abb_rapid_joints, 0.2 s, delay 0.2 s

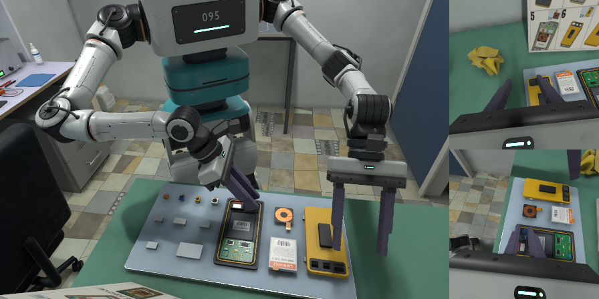R joints 58 38 -71 104 -116 61 2, 506 -37 49, 29 48 -83, 86 -51 0, 21. L joints 62 17 -51 62 -130 62 2, 720 86 89, 54 -32 -78, -51 -86 0, 70. Torso joints 371. Base. Camera 931 -235 585, -74 24 -62, 34 94 -6
T_ROB_R: MoveAbsJ [58.4,37.7,-70.9,104.4,-115.7,60.5,2.4], vmax, fine, tool0;
T_ROB_R: g_MoveTo 21.2;
T_ROB_L: MoveAbsJ [62.0,16.6,-51.0,62.4,-129.5,62.2,2.1], vmax, fine, tool0;
T_ROB_L: g_MoveTo 69.8;
Set_torso [371.3];
Set_base [0.0,0.0,0.0];

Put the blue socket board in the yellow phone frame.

T_ROB_R: MoveAbsJ [57.5,37.6,-71.3,103.7,-116.4,59.5,2.0], vmax, fine, tool0;
T_ROB_R: g_MoveTo 18.1;
Set_base [0.0,-0.1,0.0];
